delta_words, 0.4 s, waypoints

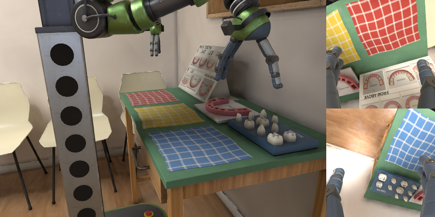R 191 116 590, 0 100 0, -66 0 75, 126, tips 0 -75 146, 12 74 147, -12 74 147. L -37 115 1357, 0 100 0, 15 0 99, 126, tips 0 75 145, 12 -74 147, -12 -74 147. Base. Camera 1147, -1 30 95, 100 4 0

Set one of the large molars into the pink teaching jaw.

R down 92i500500500m500500500 L down 91 B500500500
